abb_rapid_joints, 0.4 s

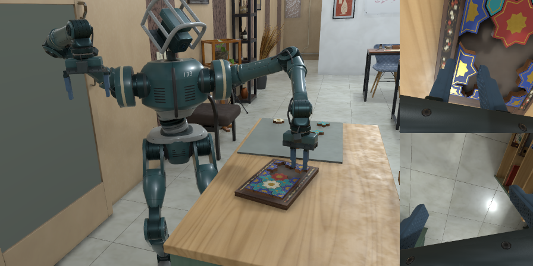R joints -25 134 46 93 -49 98 -147, 412 -291 1153, 0 0 -100, 0 100 0, 110. L joints -56 126 30 86 -66 62 -25, 484 420 856, 1 1 -100, -66 -75 -1, 31. Torso joints 329. Base. Camera 1574 -29 1384, -94 8 -32, 10 99 -5
T_ROB_R: MoveAbsJ [-24.7,134.5,46.4,93.1,-49.3,98.4,-146.6], vmax, fine, tool0;
T_ROB_R: g_MoveTo 110.0;
T_ROB_L: MoveAbsJ [-56.0,126.2,30.1,86.0,-66.4,61.9,-25.1], vmax, fine, tool0;
T_ROB_L: g_MoveTo 30.8;
Set_torso [328.9];
Set_base [0.0,0.0,0.0];

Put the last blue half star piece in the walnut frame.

T_ROB_L: MoveAbsJ [-57.1,126.4,30.2,85.4,-66.3,61.0,-25.4], vmax, fine, tool0;
T_ROB_L: g_MoveTo 0.0;
Set_base [0.1,-0.1,0.0];
